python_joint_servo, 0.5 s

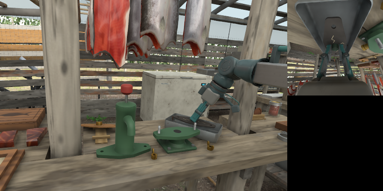R joints 19 91 135 148 16 -69 -37, 850 -220 65, 43 11 -89, -26 97 0, 21. Torso joints 623. Base. Camera 501 384 297, 72 -65 -23, -66 -75 6
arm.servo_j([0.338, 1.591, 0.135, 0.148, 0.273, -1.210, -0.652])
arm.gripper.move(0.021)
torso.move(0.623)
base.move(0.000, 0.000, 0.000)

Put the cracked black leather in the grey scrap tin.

arm.servo_j([0.338, 1.541, 0.135, 0.148, 0.281, -1.159, -0.667])
arm.gripper.move(0.015)
